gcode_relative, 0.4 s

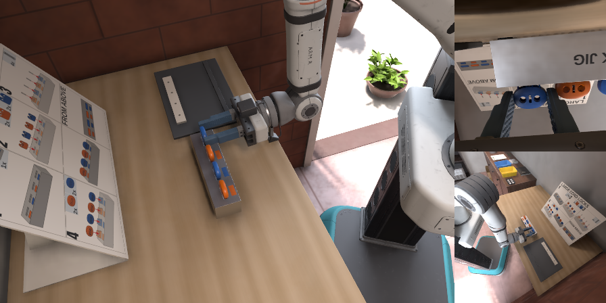R 43 -528 69, 53 -84 -8, 85 53 0, 37. Base. Camera 542 -318 664, -60 -20 -78, -26 97 -5

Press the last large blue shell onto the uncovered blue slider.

G91 G1 X-0.1 Y0.0 Z-9.2 A0.0 B0.0 C0.0 S27.2
